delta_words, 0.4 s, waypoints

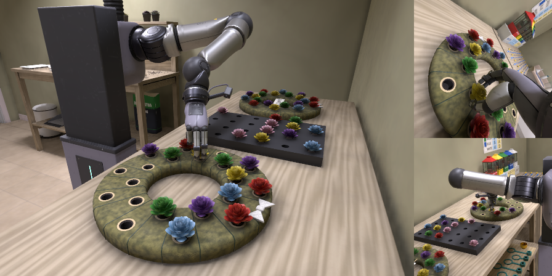R -14 263 546, 0 100 0, 0 0 -100, 40, tips 12 14 104, 20 66 105, 5 67 105, -9 36 48. Base. Camera 1177, 0 39 92, 100 -1 0

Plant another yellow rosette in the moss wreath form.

R right 1 up 4 away 1 tipaway 0 open 10t500493500i500506500m500506500r500500501 B500500500
